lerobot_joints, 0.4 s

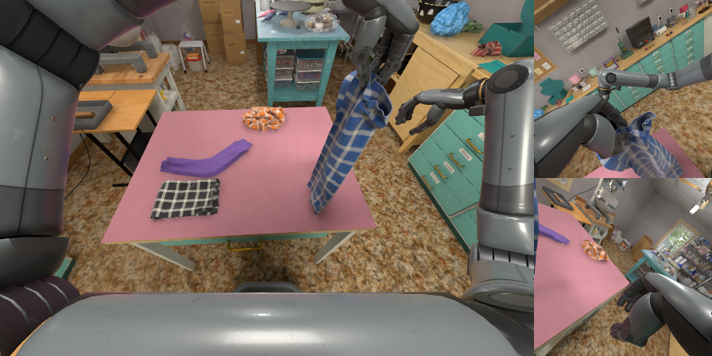R joints 17 49 20 108 66 -90 -13, 561 -422 356, 11 5 -99, 90 42 12, 30, tips 17 23 124, 26 70 125, 6 70 125, -15 70 121. L joints 107 36 -61 93 119 -67 0, 442 -178 538, -11 -4 -99, -6 100 -3, 0, tips 16 -45 120, 24 -56 125, 6 -56 123, -13 -51 121. Torso joints 636. Base. Head 0 54. Camera 123 -1 697, 58 0 -81, 0 -100 0
{"right_j1.pos": 16.8, "right_j2.pos": 48.7, "right_j3.pos": 19.6, "right_j4.pos": 108.1, "right_j5.pos": 65.6, "right_j6.pos": -90.1, "right_j7.pos": -13.0, "right_grip.pos": 31, "right_thumb_x.pos": 16.7, "right_thumb_y.pos": 23.3, "right_thumb_z.pos": 123.8, "right_index_x.pos": 25.6, "right_index_y.pos": 70.1, "right_index_z.pos": 124.8, "right_middle_x.pos": 5.6, "right_middle_y.pos": 69.7, "right_middle_z.pos": 124.8, "right_ring_x.pos": -14.6, "right_ring_y.pos": 70.1, "right_ring_z.pos": 121.0, "left_j1.pos": 106.7, "left_j2.pos": 36.1, "left_j3.pos": -60.7, "left_j4.pos": 92.6, "left_j5.pos": 119.5, "left_j6.pos": -66.7, "left_j7.pos": -0.4, "left_grip.pos": 0, "left_thumb_x.pos": 16.4, "left_thumb_y.pos": -45.5, "left_thumb_z.pos": 120.2, "left_index_x.pos": 24.3, "left_index_y.pos": -56.4, "left_index_z.pos": 124.6, "left_middle_x.pos": 5.6, "left_middle_y.pos": -56.1, "left_middle_z.pos": 123.3, "left_ring_x.pos": -12.9, "left_ring_y.pos": -51.0, "left_ring_z.pos": 121.0, "t1.pos": 636.0, "forward.pos": 0.0, "left.pos": 0.0, "turn_left.pos": 0.0, "pan.pos": 0.0, "tilt.pos": 54.4}

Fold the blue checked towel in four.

{"right_j1.pos": 16.9, "right_j2.pos": 48.7, "right_j3.pos": 19.6, "right_j4.pos": 108.0, "right_j5.pos": 65.6, "right_j6.pos": -90.1, "right_j7.pos": -13.0, "right_grip.pos": 31, "right_thumb_x.pos": 16.8, "right_thumb_y.pos": 23.2, "right_thumb_z.pos": 123.8, "right_index_x.pos": 25.4, "right_index_y.pos": 70.2, "right_index_z.pos": 124.8, "right_middle_x.pos": 5.6, "right_middle_y.pos": 69.3, "right_middle_z.pos": 124.7, "right_ring_x.pos": -14.5, "right_ring_y.pos": 69.6, "right_ring_z.pos": 121.0, "left_j1.pos": 99.9, "left_j2.pos": 46.9, "left_j3.pos": -59.8, "left_j4.pos": 104.9, "left_j5.pos": 120.0, "left_j6.pos": -62.1, "left_j7.pos": -1.9, "left_grip.pos": 0, "left_thumb_x.pos": 21.5, "left_thumb_y.pos": -69.2, "left_thumb_z.pos": 107.3, "left_index_x.pos": 22.5, "left_index_y.pos": -37.7, "left_index_z.pos": 116.2, "left_middle_x.pos": 5.6, "left_middle_y.pos": -48.6, "left_middle_z.pos": 120.2, "left_ring_x.pos": -13.0, "left_ring_y.pos": -50.9, "left_ring_z.pos": 121.0, "t1.pos": 635.8, "forward.pos": -0.1, "left.pos": 0.0, "turn_left.pos": 0.0, "pan.pos": 0.0, "tilt.pos": 54.3}
